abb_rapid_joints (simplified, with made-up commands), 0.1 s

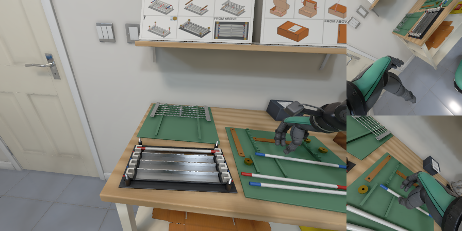R joints 115 88 -92 113 69 -68 43, 537 -411 892, 1 1 -100, 97 -25 0, 23, tips 15 28 124, 24 65 125, 6 65 125, -10 40 66, -21 39 59. L joints 111 125 -60 131 124 -83 -18, 304 386 1011, 0 1 -100, -86 50 1, 96, tips 15 12 123, 21 -106 124, 4 -106 125, -13 -107 122, -28 -104 102. Torso joints 138. Base. Head -6 14. Camera 216 -10 1198, 86 -10 -49, -10 -99 3
T_ROB_R: MoveAbsJ [114.6,88.5,-91.8,113.3,69.0,-67.8,43.0], v10, fine, tool0;
T_ROB_R: g_MoveTo 22.7;
T_ROB_R: Set_thumb [14.8,27.7,124.4];
T_ROB_R: Set_index [24.1,65.5,125.3];
T_ROB_R: Set_middle [6.1,65.5,125.1];
T_ROB_R: Set_ring [-9.8,40.1,65.8];
T_ROB_R: Set_little [-21.1,39.4,59.3];
T_ROB_L: MoveAbsJ [111.1,125.4,-59.6,130.8,123.9,-83.1,-18.0], v10, fine, tool0;
T_ROB_L: g_MoveTo 96.0;
T_ROB_L: Set_thumb [15.1,12.0,123.1];
T_ROB_L: Set_index [21.1,-105.7,124.2];
T_ROB_L: Set_middle [4.0,-106.2,125.3];
T_ROB_L: Set_ring [-12.5,-106.9,121.5];
T_ROB_L: Set_little [-28.1,-104.4,102.2];
Set_torso [138.3];
Set_base [0.0,0.0,0.0];
Set_head [-6.0,13.9];

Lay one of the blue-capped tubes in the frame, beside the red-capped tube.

T_ROB_R: MoveAbsJ [113.3,93.1,-90.7,108.5,73.5,-64.3,33.5], v300, fine, tool0;
T_ROB_R: g_MoveTo 23.7;
T_ROB_R: Set_thumb [15.0,28.0,124.4];
T_ROB_R: Set_index [24.1,66.4,125.2];
T_ROB_R: Set_middle [6.1,66.0,125.0];
T_ROB_R: Set_ring [-9.9,40.3,65.4];
T_ROB_R: Set_little [-21.6,39.7,59.2];
Set_base [0.0,0.1,0.0];
